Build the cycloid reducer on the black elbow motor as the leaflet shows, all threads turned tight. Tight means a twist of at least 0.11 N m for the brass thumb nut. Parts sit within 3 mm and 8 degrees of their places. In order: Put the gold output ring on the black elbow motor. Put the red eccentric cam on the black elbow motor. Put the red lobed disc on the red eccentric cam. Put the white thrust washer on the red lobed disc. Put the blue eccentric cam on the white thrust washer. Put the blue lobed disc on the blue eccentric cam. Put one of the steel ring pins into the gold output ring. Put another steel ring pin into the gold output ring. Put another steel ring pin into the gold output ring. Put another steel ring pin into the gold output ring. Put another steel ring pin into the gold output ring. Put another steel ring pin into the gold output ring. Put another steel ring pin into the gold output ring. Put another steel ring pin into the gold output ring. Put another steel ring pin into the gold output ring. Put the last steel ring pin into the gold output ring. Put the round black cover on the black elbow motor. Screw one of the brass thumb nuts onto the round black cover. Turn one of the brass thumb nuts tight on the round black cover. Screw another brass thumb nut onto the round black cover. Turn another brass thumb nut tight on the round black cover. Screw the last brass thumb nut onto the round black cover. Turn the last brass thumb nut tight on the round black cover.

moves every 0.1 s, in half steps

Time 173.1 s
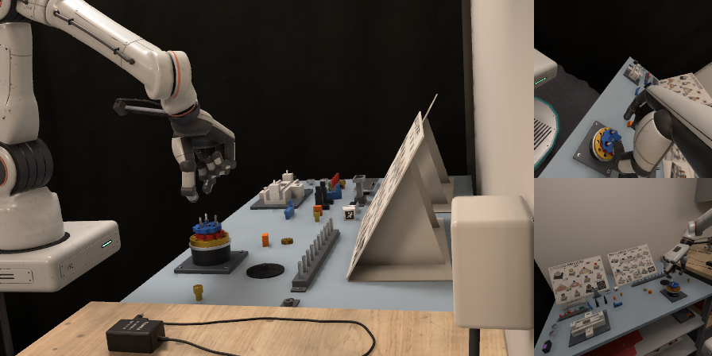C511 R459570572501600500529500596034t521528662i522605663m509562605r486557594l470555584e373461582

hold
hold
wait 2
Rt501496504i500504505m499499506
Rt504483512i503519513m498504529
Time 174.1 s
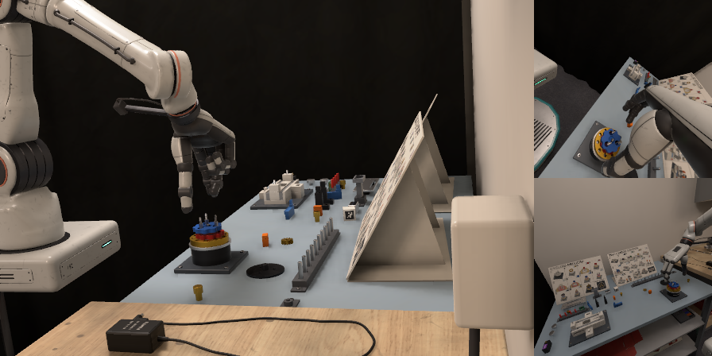C511 R459571572500600500529500596119t521492677i529643678m508622676r486557594l470555584e373461582

Rt501492498i504505499m501527501
Ri502504499
Rt498498500m500503500
R498498499t499507502i500496501m500498500
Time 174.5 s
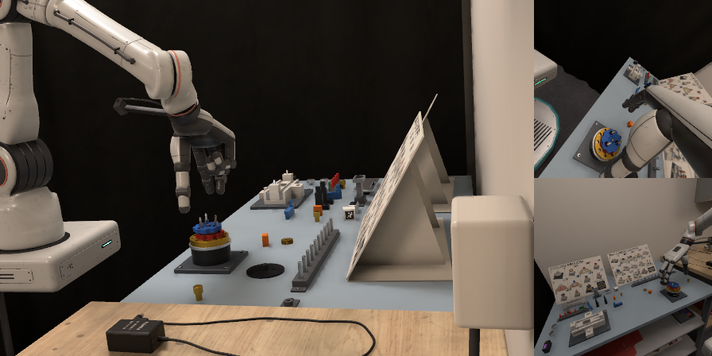C511 R459571572500600500529500596136t522484675i533649677m509649678r486557594l470555584e373461582

R500488500502504501500t500514502i500489501m500491500
R503478499503506499500t500516501i500487501m500488500
R505506498501510498500t500512500i500489500m500488500
R510552498501514498500t499503499i500491499m500488500
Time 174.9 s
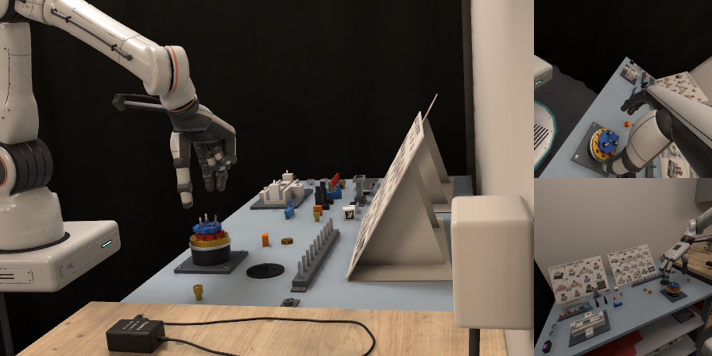C511 R460569572501600501533499594114t522501677i533635678m509637678r486557594l470555584e372461582

R508580497503514499500t500503500i500497500m500495500
R503584497501512498500i500498500m500495500
R501572498
R498554499
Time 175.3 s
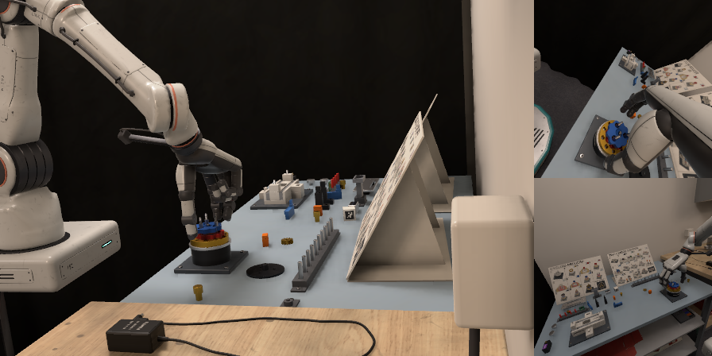C511 R461586571501600502541498591105t522503677i533630678m509630678r486557594l470555584e379463578

R497532501
R497510501501500498500
hold
R498498499
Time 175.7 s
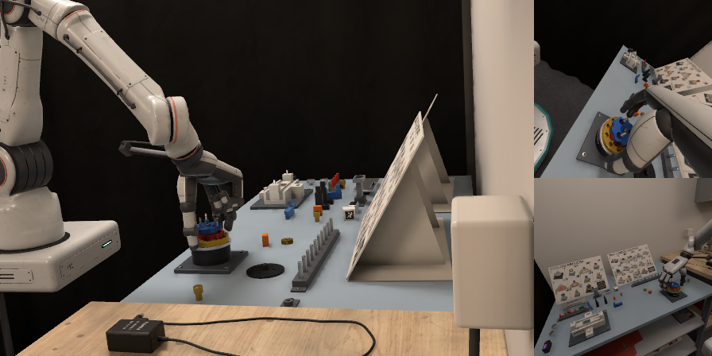C511 R461590571501600502541497591104t522504677i533630678m509629678r486557594l470555584e381463577

Rt500501500m500498500
Rt500505500i500496500m500495500
Rm500495500
Rt500505500i500496500m500495500
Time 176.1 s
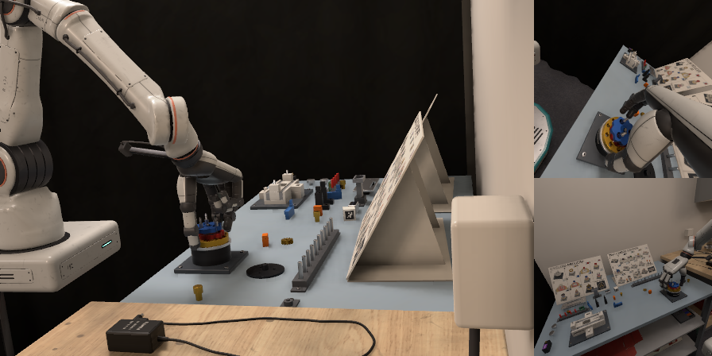C511 R461590571502600502541497591096t522508677i533626678m509625678r486557594l470555584e381463577

Rt500504500i501496500m500495500
Rt500504500i501496500m500495500
Rt500504500i500496500m500495500
Rt500504500i500496500m500495500
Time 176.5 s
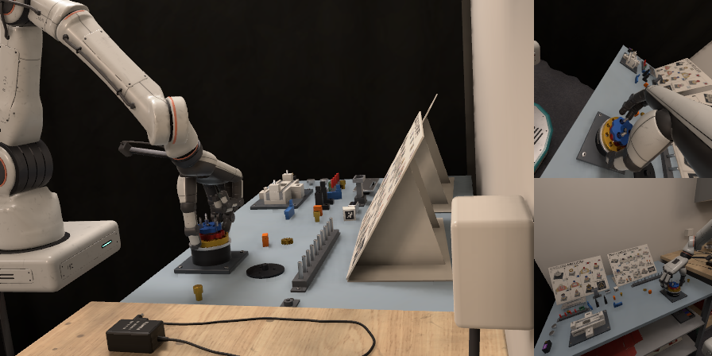C511 R461590571502600502541497591087t522512677i534622678m509619678r486557594l470555584e381463577

Rt500504500i500495500m500495500
Rt500499500m500495500
Ri500495500m500495500
Ri500495500m500495500
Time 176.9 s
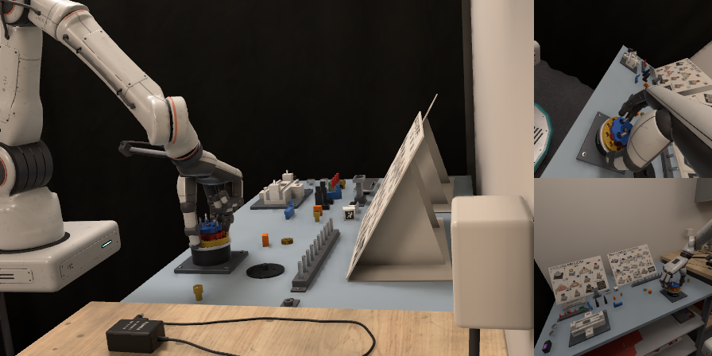C511 R461590571502600502541497591081t522512677i534616678m509613678r486557594l470555584e381463577

Ri500495500m500501500
Ri500495500m500501500
Ri500495500
Ri500495500
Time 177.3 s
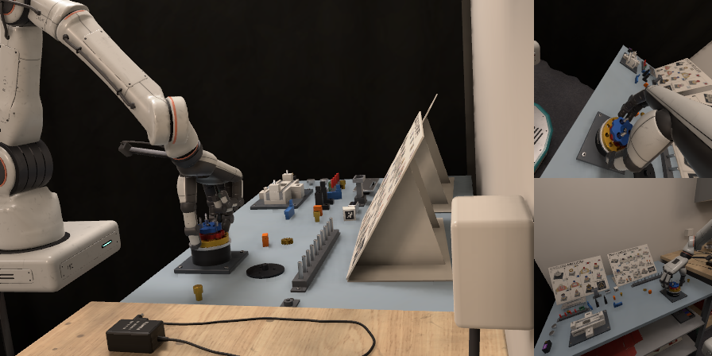C511 R461590571502600502541497591080t522511677i534611678m509614678r486557594l470555584e381463577

Rt500504500i500499500m500498500r500500499
Rt500508500i499497499m500496499r500501497l501501497
Rt500512500i499496499m500495499r500500496l501501496
Rt500510500i499495499r500500496
Rt500511499i500493499m500495499r500500496l501501496
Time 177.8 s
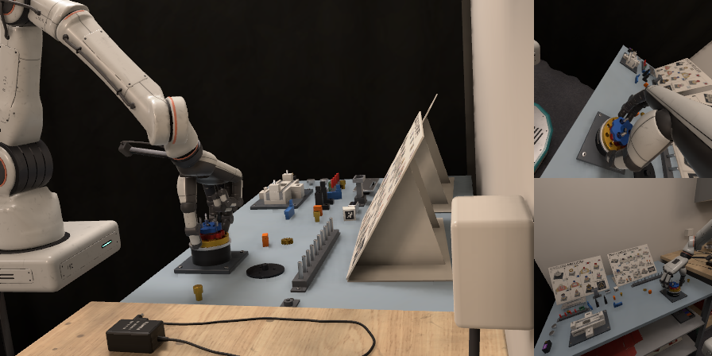C511 R461590571502600502541497591076t521514677i534611678m509612678r486557590l470556581e381463577

Rr500500496
Rr500501496l501501497
Ri499494500r500501496l500501497
hold
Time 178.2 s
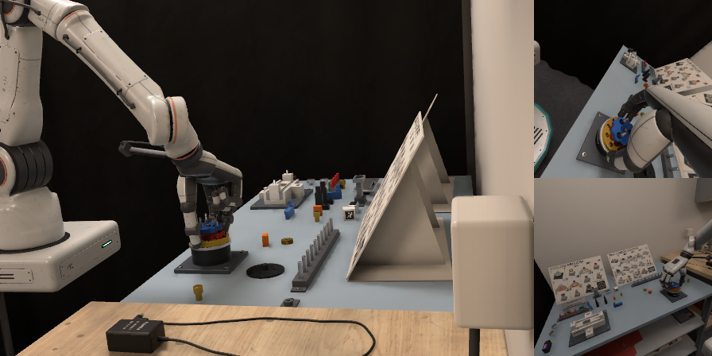C511 R461590571502600502541497591076t521514676i534611678m509612678r486558585l470558576e381463577

Rr499501496l500501497
R498500499500496500500
R498500499500490500500t501510500r499501497l500501497
R498500499498486499500
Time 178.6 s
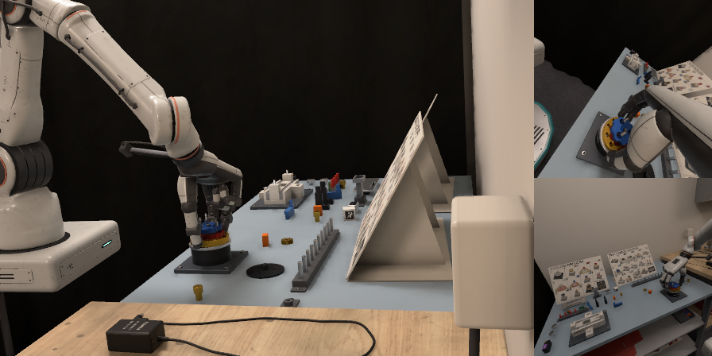C511 R461590571502600502536497593076t521514676i534611678m509612677r486559581l469559573e382464576

R500500500500484500500r500502498
R500500500500484500500
R498500499500486500500
R497500501499490502500
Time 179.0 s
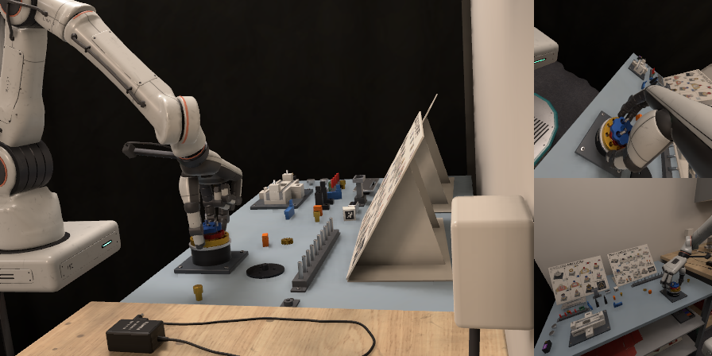C511 R461590571502600502526497597076t522514677i534611678m509611677r486560580l469559572e385465575

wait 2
R498500499t500509500i499495500m500496500r500501499
Rt500504500i500498500m500499500
Rt500499500i500501500m500501500r500499500
Rt500499500i500501500r500499500
Rt500498500i500502500m500502500
Rt500498500i500502500m500502500
Rt500495500i500505500m500505500r500500501l500500501
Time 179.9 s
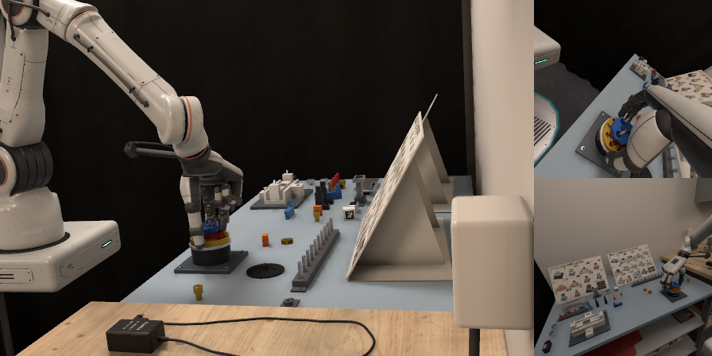C511 R461591571501600502525498597081t522511677i534613678m509614677r486560580l469559572e386465575

Rt500493500i500512500m500511500r500499502l500499502
Rt500496500r500498509l501497508
Rt499501500r500498507l501498505
Rl501497505
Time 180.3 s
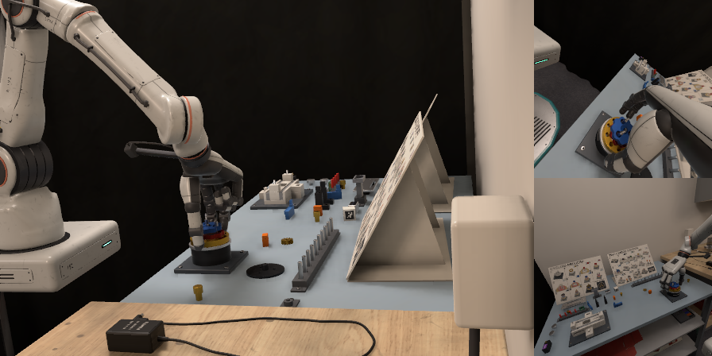C511 R461591571501600502525498597096t522507677i534625678m509624677r486557587l469556579e386465575

Rr500500503l501498504
R498496499t500501500
R498482499r500500503
R497460501r500500503l500501502
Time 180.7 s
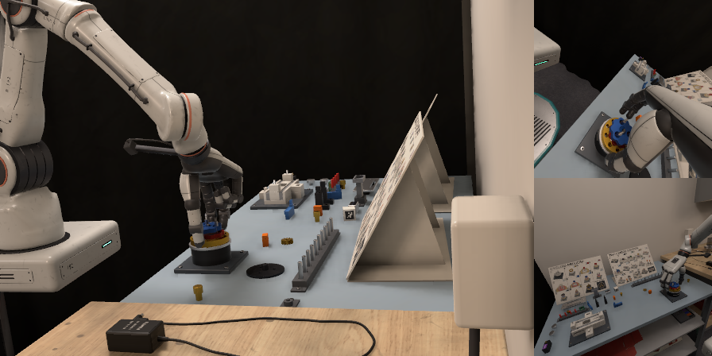C511 R461588571501600502525498597095t521508677i534625678m509624677r486557591l470554582e385465575

R497438501
R498424499r499500503l500501502
R500428500500500500500
R500442500
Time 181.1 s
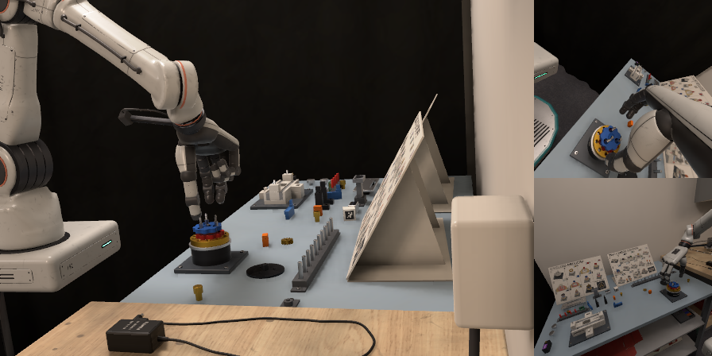C511 R461573571502600502525498597095t521508677i534625678m509624677r486557594l470555585e377462579

R500466500
R498488499
hold
hold
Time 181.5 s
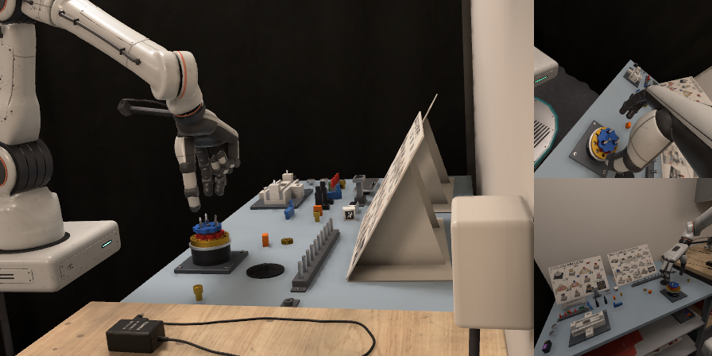C511 R461570571501600502525498597095t521508677i534625678m509624677r485557594l470556585e376462580

hold
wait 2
Rt500496501i497506501m499487497
Rt500488501i493514501m498463481
Rt500482500i492515500m499442449
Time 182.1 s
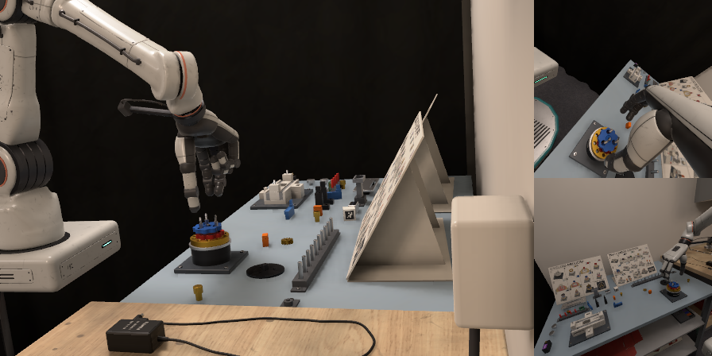C511 R461570571501600502525498597095t521503677i531632679m508608672r485557594l470556585e376462580

Rt501483498i492512498m501453441
Rt500488498i494510497m502477455
Rm501494480
Rm500498491
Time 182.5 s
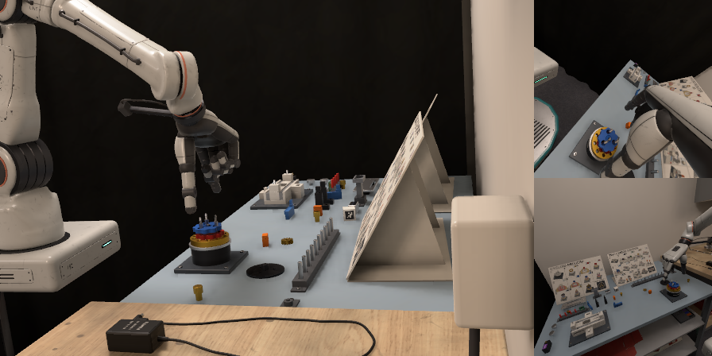C511 R461570571501600502525498597098t521485675i522648676m509562612r485557594l470556585e376462580

Rt500499500m500500494
R500488500500504500500t500509501i499496501
R501464498500510500500t500515502i499490502
R513454486503522499500t500514501i499490501m500500499
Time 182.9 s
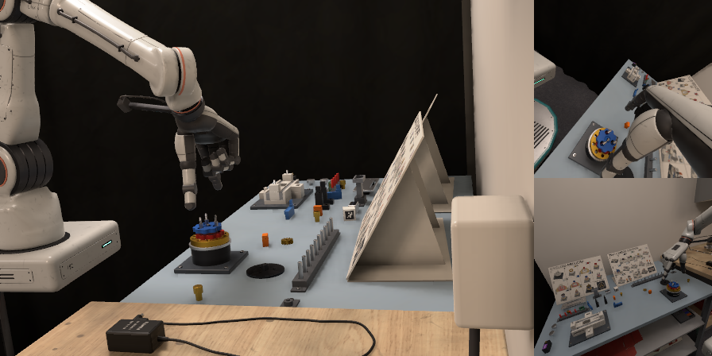C511 R461567571501600502528498596090t521491676i521644678m509562606r485557594l470556585e374461581

R536472461503542497500i500488501
R559500438503556497500t500503500i500488500
R567526429503556497500i500488500
R569540430502552496500t500501498i500490500
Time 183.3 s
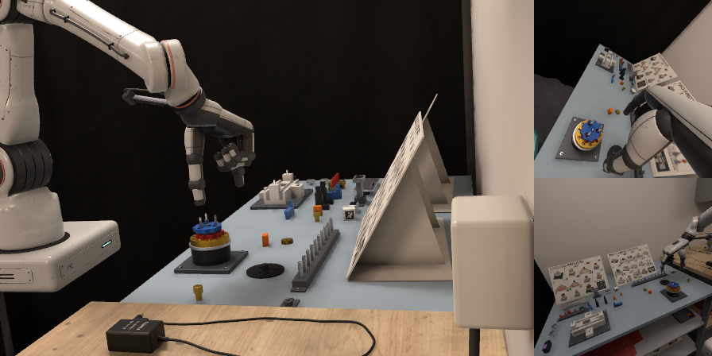C511 R473566560503600504561495579073t521500677i521628678m509562606r485557594l470556585e376462578

R569542430500548496500t500508499i500489500
R569542430501548494500t500511500i500489500
R569542430499550493500t500511500i500489495
R567542429497550492500t500512500i501488487
